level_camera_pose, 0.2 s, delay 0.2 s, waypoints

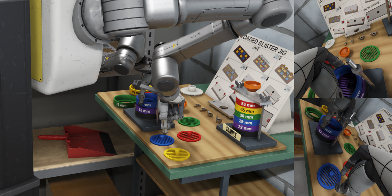R 97 614 1412, 0 100 1, 36 -1 93, 9, tips 16 32 134, 17 69 135, 7 47 80, -11 43 71. L 47 585 1594, 0 100 0, -59 0 -81, 88, tips 10 -1 134, 26 -105 137, 7 -105 135, -11 -103 131. Base. Camera 685, 2 34 94, 100 -6 0
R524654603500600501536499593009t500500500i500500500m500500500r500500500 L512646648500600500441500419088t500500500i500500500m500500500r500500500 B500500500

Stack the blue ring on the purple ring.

R524654603499600501536499593009i500499500m500499499r500500499 L512648649500600500441500419073t498474499i499507501m500510500r500500501
